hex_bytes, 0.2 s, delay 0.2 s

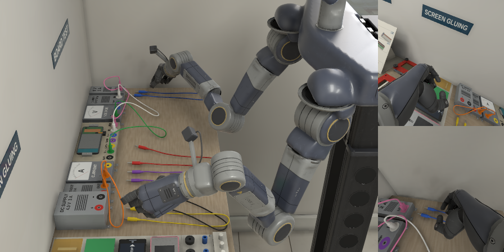R -140 940 1725, -57 82 5, 11 1 99, 6, tips 18 32 106, 18 62 108, 6 43 74, -10 40 66, -22 39 59. L -114 756 871, -52 59 62, 76 0 65, 14, tips 17 -27 106, 17 -68 108, 6 -44 74, -10 -40 66, -21 -39 60. Base. Camera 999, 0 55 84, 100 -1 0

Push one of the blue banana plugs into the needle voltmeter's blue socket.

81989790181E7347D9F098008008008008008008008008008008008008008008007FD7FE7FD800800800D9A800800800800800800800800800800800800800800800800800800
